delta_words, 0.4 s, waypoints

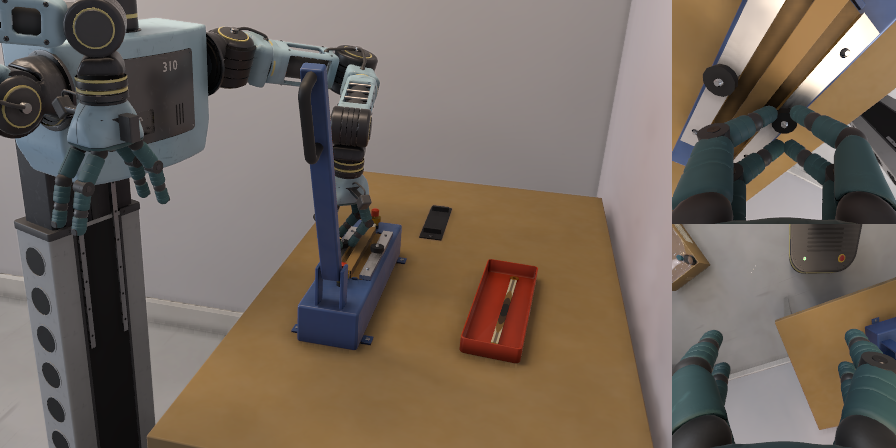R -270 336 854, 0 100 0, 57 0 82, 112, tips 19 -66 131, 19 66 131, -19 66 131, -19 -66 131. L 26 544 1254, -4 99 11, -92 0 -39, 11, tips 20 13 130, 19 -14 130, -19 -6 127, -19 7 127. Base. Camera 640, 1 38 92, 100 -3 0

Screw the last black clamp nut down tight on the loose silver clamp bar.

R right 0 tipaway 0 L away 1 tipaway 0 open 18t500511500i500489500m500487501r500512501 B500500500
